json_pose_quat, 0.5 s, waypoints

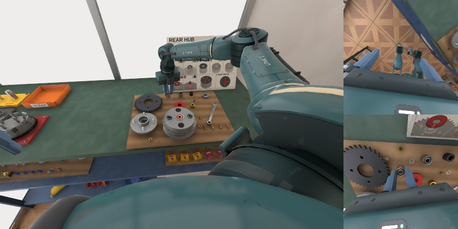R 545 -379 64, 0 0 -100, -28 -96 0, 23. L 378 177 261, 0 0 -100, 0 -100 0, 110. Base. Head -38 47. Camera 93 -49 484, 54 -42 -73, -61 -79 0
{"right": {"position": [0.545, -0.379, 0.064], "rotation": [0.002, 0.990, -0.143, 0.000], "gripper": 0.023}, "left": {"position": [0.378, 0.177, 0.261], "rotation": [0.000, 1.000, 0.001, 0.000], "gripper": 0.110}, "base": [0.000, 0.000, 0.000], "head": [-0.662, 0.814]}

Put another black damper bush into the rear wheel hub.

{"right": {"position": [0.447, -0.343, 0.126], "rotation": [0.001, 0.989, -0.145, 0.000], "gripper": 0.000}, "left": {"position": [0.377, 0.177, 0.261]}, "head": [-0.659, 0.813]}
